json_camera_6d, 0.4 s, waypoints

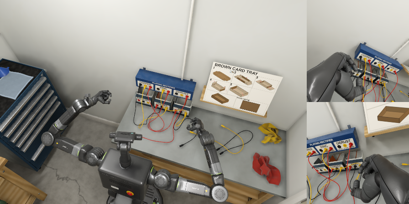R 243 151 1551, -66 3 75, 53 -69 50, 9, tips 17 29 106, 18 64 108, 6 43 74, -10 40 66, -22 39 59. L -284 -24 1546, 91 23 34, 2 81 -59, 10, tips 17 -29 106, 18 -65 108, 6 -43 74, -10 -40 66, -21 -39 59. Base. Camera 1602, -1 -59 -81
{"right": {"position": [0.243, 0.151, 1.551], "rotation": [-0.529, -0.728, -0.436, 0.533, -0.685, 0.496], "gripper": 0.009, "thumb": [0.017, 0.029, 0.106], "index": [0.018, 0.064, 0.108], "middle": [0.006, 0.043, 0.074], "ring": [-0.010, 0.040, 0.066], "little": [-0.022, 0.039, 0.059]}, "left": {"position": [-0.284, -0.024, 1.546], "rotation": [0.414, -0.544, -0.730, 0.016, 0.806, -0.592], "gripper": 0.010, "thumb": [0.017, -0.029, 0.106], "index": [0.018, -0.065, 0.108], "middle": [0.006, -0.043, 0.074], "ring": [-0.010, -0.040, 0.066], "little": [-0.021, -0.039, 0.059]}, "base": [0.000, 0.000, 0.000]}

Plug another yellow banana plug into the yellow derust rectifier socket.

{"right": {"position": [0.292, 0.210, 1.703], "rotation": [-0.777, -0.582, -0.240, 0.390, -0.744, 0.542], "gripper": 0.009, "thumb": [0.017, 0.029, 0.106], "index": [0.018, 0.065, 0.108], "middle": [0.006, 0.044, 0.074], "ring": [-0.010, 0.040, 0.066], "little": [-0.022, 0.039, 0.059]}, "left": {"position": [-0.284, -0.024, 1.546], "rotation": [0.414, -0.543, -0.730, 0.016, 0.806, -0.591], "gripper": 0.010, "thumb": [0.018, -0.029, 0.106], "index": [0.017, -0.065, 0.108], "middle": [0.006, -0.043, 0.075], "ring": [-0.010, -0.040, 0.066], "little": [-0.021, -0.039, 0.060]}, "base": [0.000, 0.000, 0.000]}
